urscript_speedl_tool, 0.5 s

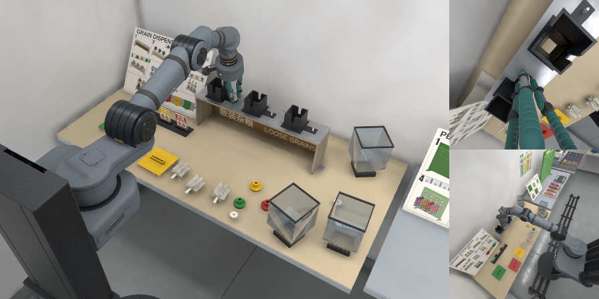R 29 979 1327, 10 97 22, 74 8 -67, 27. Base. Camera 1164, 0 69 72, 100 1 0

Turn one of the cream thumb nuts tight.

speedl(in_tool([0.000, 0.001, 0.001, -0.01, -0.02, 2.21]), a=5)
rq_move(205)
set_base([0.000, 0.000, 0.000])
